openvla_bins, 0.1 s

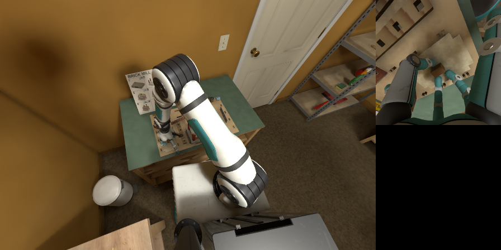R -136 103 972, -1 51 86, -94 30 -19, 34, tips 0 -25 146, 112 -37 129, 15 20 146, -15 21 146, -111 -36 131. Base. Camera 920, 0 -51 -86

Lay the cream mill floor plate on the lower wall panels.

128 128 129 128 128 128 55 128 128 128 128 128 128 128 128 128 128 128 128 128 128 128 128 128 128
